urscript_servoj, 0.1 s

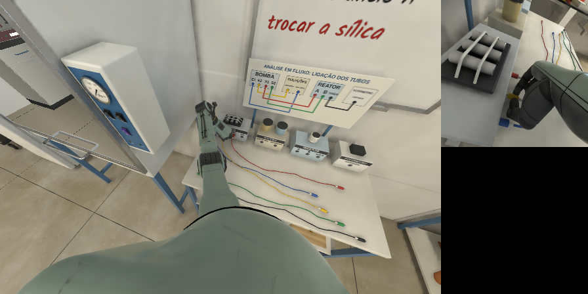R joints -29 49 49 -31 -106 127, 724 225 33, 24 10 -96, -17 -98 -15, 1, tips 22 41 128, 25 67 130, 8 55 74, -14 52 66. Torso joints 583. Base. Camera 101 26 756, 58 21 -79, 34 -94 0
servoj([-0.5031, 0.8503, 0.8596, -0.5336, -1.8521, 2.2183])
rq_move(254)
set_thumb([0.022, 0.041, 0.128])
set_index([0.025, 0.067, 0.130])
set_middle([0.008, 0.055, 0.074])
set_ring([-0.014, 0.052, 0.066])
set_torso([0.583])
set_base([0.000, 0.000, 0.0000])

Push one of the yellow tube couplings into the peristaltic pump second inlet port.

servoj([-0.4983, 0.8708, 0.8187, -0.5294, -1.8316, 2.2239])
rq_move(255)
set_thumb([0.025, 0.054, 0.122])
set_index([0.027, 0.055, 0.124])
set_middle([0.008, 0.055, 0.075])
set_base([0.000, 0.000, 0.0001])
